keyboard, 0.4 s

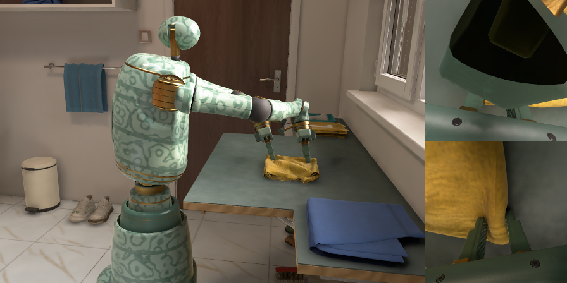R 384 468 1492, 16 93 -33, 15 31 94, 27. L 249 468 1522, 28 90 -34, -16 -31 -94, 25. Base. Camera 1289, 0 26 97, 100 -1 0

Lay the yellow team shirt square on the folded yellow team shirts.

R> a1 s5 k7 j1 x13 L> r1 s6 k7 j1 x11
